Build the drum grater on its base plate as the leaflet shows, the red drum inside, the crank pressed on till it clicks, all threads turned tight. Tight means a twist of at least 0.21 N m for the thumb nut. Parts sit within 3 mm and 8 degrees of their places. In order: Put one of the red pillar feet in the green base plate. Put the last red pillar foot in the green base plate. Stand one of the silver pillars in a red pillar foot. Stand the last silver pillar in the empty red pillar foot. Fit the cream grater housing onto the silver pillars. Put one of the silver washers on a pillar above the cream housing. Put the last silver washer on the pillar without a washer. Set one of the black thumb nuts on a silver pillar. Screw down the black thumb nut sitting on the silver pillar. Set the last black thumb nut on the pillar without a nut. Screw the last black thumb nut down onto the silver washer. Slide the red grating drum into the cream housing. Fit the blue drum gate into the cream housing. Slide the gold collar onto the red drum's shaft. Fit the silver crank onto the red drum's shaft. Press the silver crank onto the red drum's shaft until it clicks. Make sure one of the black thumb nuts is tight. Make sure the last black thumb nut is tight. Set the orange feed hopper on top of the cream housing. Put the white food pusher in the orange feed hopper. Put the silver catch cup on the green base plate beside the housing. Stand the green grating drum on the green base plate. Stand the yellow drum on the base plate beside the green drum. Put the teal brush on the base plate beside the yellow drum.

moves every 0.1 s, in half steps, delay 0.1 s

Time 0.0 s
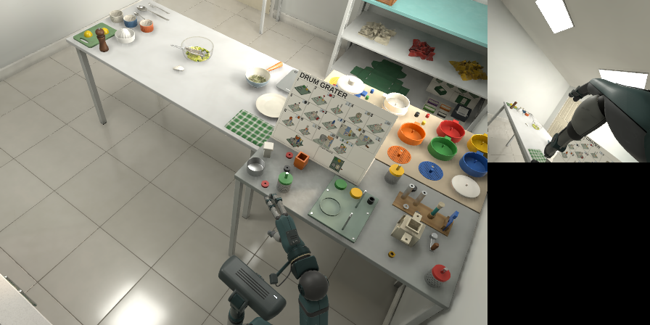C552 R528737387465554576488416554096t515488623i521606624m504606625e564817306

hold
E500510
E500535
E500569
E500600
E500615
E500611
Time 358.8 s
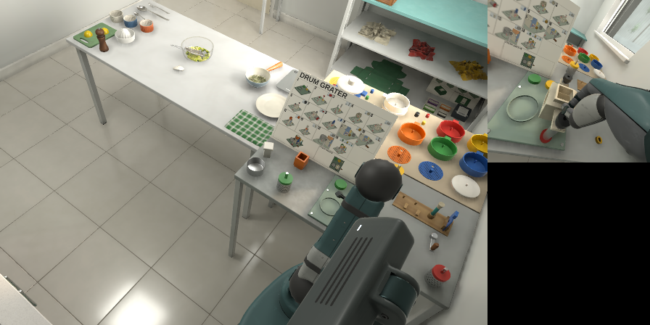C552 R618790428488598518581499559000t525554615i516559625m506544566e578661367

Rt488456508i499513501m500500503
Rt488458506i500504500m500500502
Rt489460504m500500502
Rt489460504
Rt489461503i500499500m500500502
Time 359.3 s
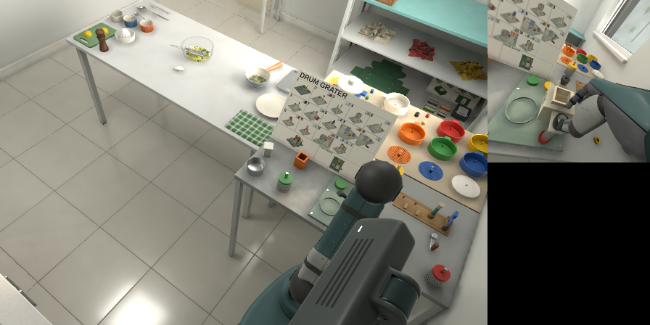C552 R618788427488598518581499558011t518532620i515574626m507543571e577660366

Rt489462502i500499499m500500502
Rt489460501m500500502
R489516486t489459501
R488512484t489458500
R488508484
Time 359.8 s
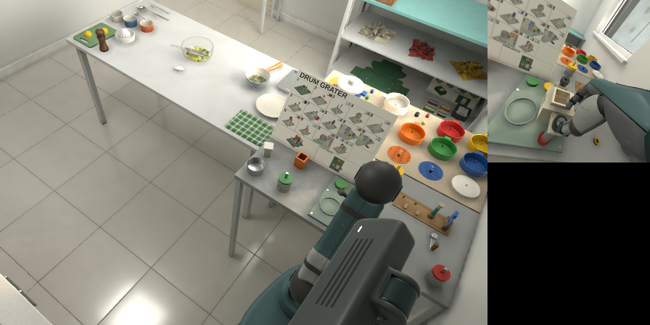C552 R619787428488598518581499558016t516527622i515573625m507543574e577660365

R491508489t493472498
R500494500t505516501
Rt508527502
Rt507525502
hold
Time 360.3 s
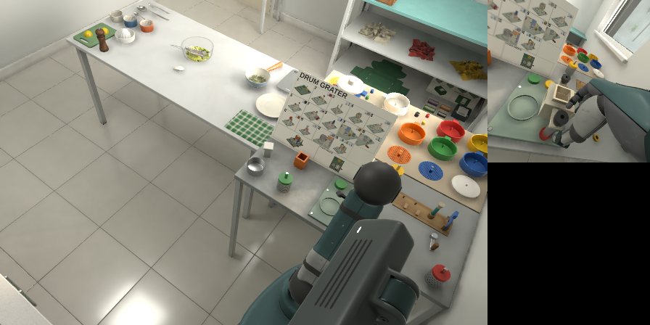C552 R617788426487598517581500559031t513511624i515573625m507543574e576660364

Rt501506500
hold
hold
R498500501496490495500
R498500504490480487500t501506499i501494499m500500499
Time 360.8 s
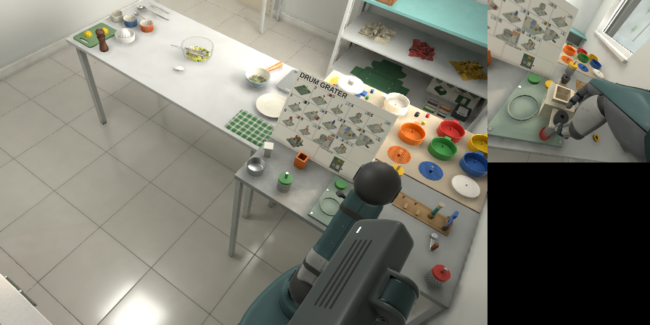C552 R617788426488598517581500559022t515521624i515573625m507543574e576660364

R498498504485466481500t501500500i501500500m500500501
R495498504481458476500t501508499i501493499m500500499
R494500505479454473500t500498501i500502501m500500501
R494500505479454473500t500498500
R494500505481456476500i499503501
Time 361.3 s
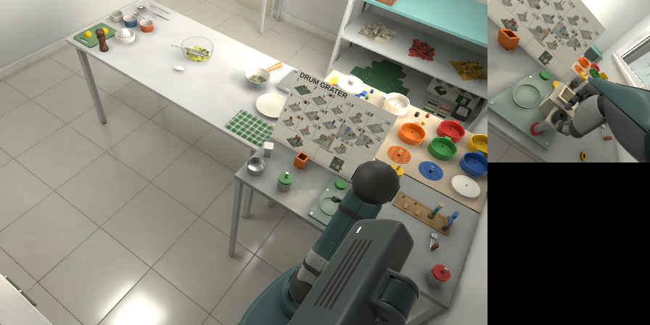C552 R617788426504600500556498583016t515525624i516570625m507543574e575659365

R495502504486464478500
R497512502492476486500
R497522500495490494500t500506500i500494500
R498520501t500510500
R500508500500500500500i500494499
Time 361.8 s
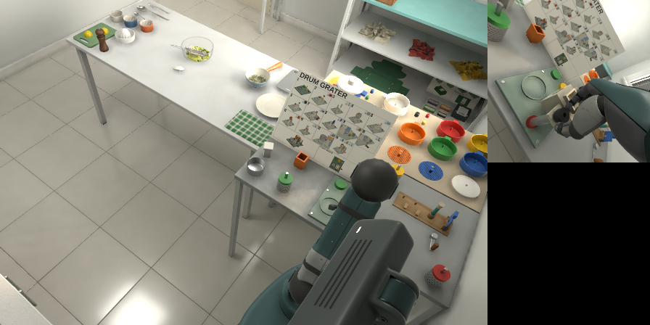C552 R616791426518598493535500594017t515524624i515569626m507543574e576660367

Rt500498500i500494500
Rt501512496i502486496m500500499
Rt503526491i505473490m500500497
Rt505538484i507464482
R500500500501506504500i505466483m500500497
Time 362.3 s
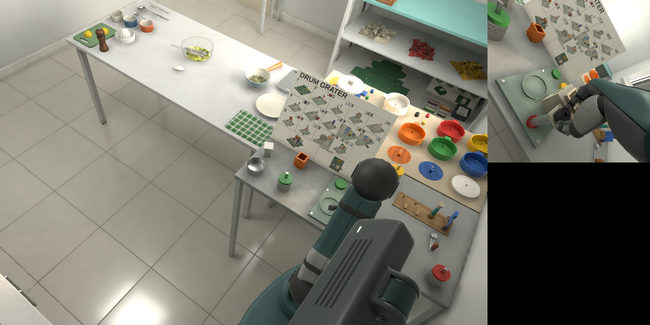C552 R617791426518598493536500593012t515526624i518564625m507543572e576661368

R500500500505514509500t504537484i504465483m500500497
R502500499505518513500t504531488i504471487m500500497
R500498500505520513500i505472488m500500497
R503498500507520512500m500500497
R503500500507520512500t507531488i505471487m500500497
